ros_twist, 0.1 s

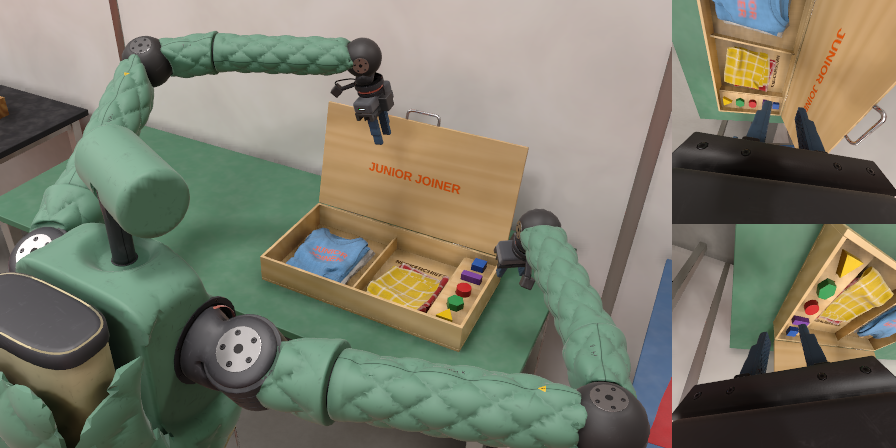R 731 -477 201, 39 29 -87, -60 80 0, 40. L 815 -89 409, 18 -18 -97, 98 4 18, 34. Base. Camera -533 -788 1172, 70 43 -56, 52 -85 0

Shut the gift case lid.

right_twist: {linear: {x: -0.110, y: -0.127, z: 0.027}, angular: {x: 0.09, y: -0.02, z: 0.63}}
right_gripper: {position: 0.040}
left_twist: {linear: {x: 0.109, y: -0.031, z: 0.123}, angular: {x: 0.19, y: -0.10, z: 0.03}}
left_gripper: {position: 0.034}
cmd_vel: {linear: {x: 0.000, y: 0.000}, angular: {z: 0.00}}
